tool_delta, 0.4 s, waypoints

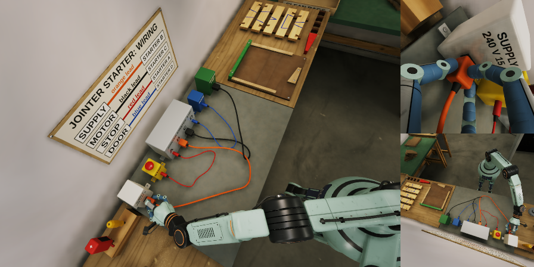R -320 846 60, -76 46 45, 25 -43 87, 23, tips 0 -23 145, 7 5 140, -21 17 147. Base. Camera 908, -10 91 41, 99 11 0

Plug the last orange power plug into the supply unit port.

R494500481506498497502t500498501i505502504m500498500 B500500500
